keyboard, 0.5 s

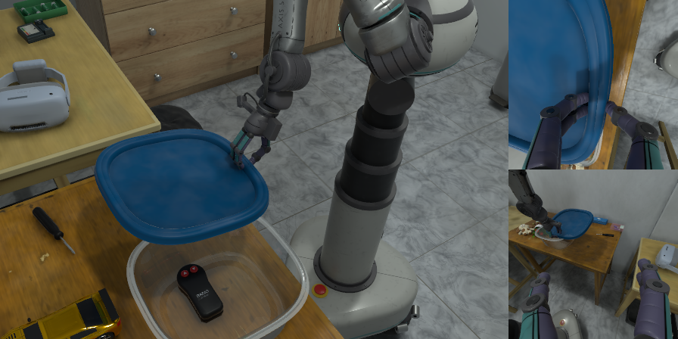R 52 415 1039, -51 41 -75, -84 -6 54, 83, tips 0 -50 96, 8 49 97, -8 49 97. L 1 593 647, -35 91 -22, 77 42 48, 14, tips 0 17 95, 8 -9 97, -8 -9 97. Camera 760, 2 69 73, 100 -3 0

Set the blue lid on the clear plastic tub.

L> d6 f4 s28 i1 l1 x14
